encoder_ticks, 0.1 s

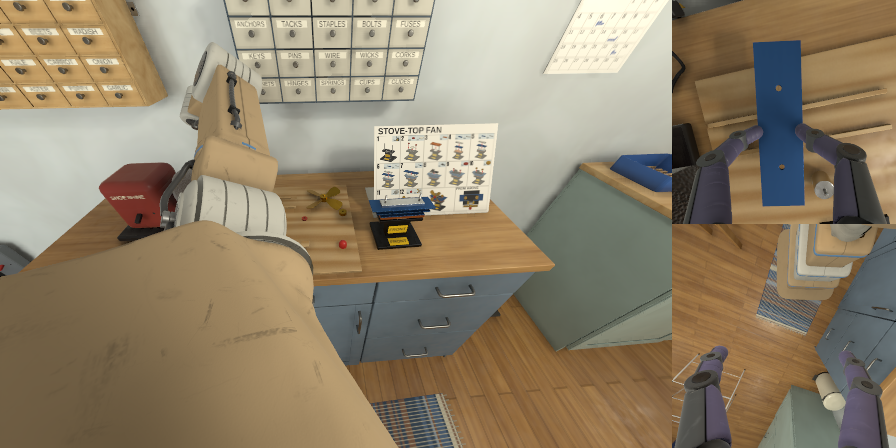R joints 134 27 -94 120 -84 41 94, 295 -181 255, 0 0 -100, 0 100 0, 126, tips 0 -74 146, 0 74 147. L joints 149 66 83 61 49 25 -86, 48 831 84, 9 24 -97, 86 -50 -4, 37, tips 0 21 145, 0 -33 146. Torso joints 540. Base. Head 65 42. Camera 52 79 521, 31 67 -67, 91 -42 0
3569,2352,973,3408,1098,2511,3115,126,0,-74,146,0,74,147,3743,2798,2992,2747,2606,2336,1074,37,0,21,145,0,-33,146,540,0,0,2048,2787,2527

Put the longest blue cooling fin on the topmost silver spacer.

3569,2353,973,3408,1098,2511,3114,126,0,-74,146,0,74,147,3690,2709,3035,2840,2627,2321,1062,22,0,7,140,0,-10,140,540,0,0,2048,2787,2527
